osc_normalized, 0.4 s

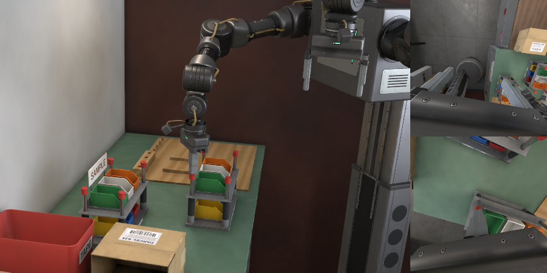R 573 -54 190, 0 0 -100, 4 -100 0, 0. L 400 370 545, 0 0 -100, 76 -65 0, 110. Base. Camera 1140 1410 840, -36 -87 -33, -93 37 4

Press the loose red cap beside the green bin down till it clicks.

[-0.001, -0.005, -0.082, 0.000, 0.000, 0.000, 1.00, 0.000, 0.000, 0.000, 0.000, 0.000, 0.000, -1.00, 0.000, 0.000, 0.000]
